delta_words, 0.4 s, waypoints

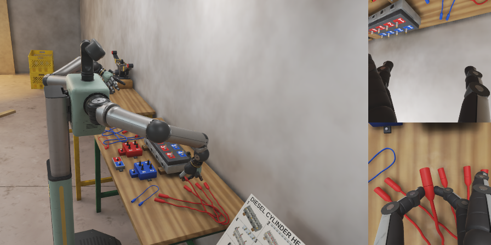R 96 920 1441, -23 89 40, 88 2 47, 11, tips 0 -16 144, 23 84 143, 0 13 146, -23 87 141. L -403 652 2178, 84 54 -8, 10 0 100, 126, tips 0 76 145, 23 -100 131, 0 -74 147, -23 -103 129. Base. Camera 1026, 3 38 92, 100 -9 0

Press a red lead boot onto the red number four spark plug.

R right 9 up 112 near 4 tipaway 2 cw 2 tipright 1 close 10t500535478i500503498m500451459r500501499 L right 0t500500500i500498498r500500500
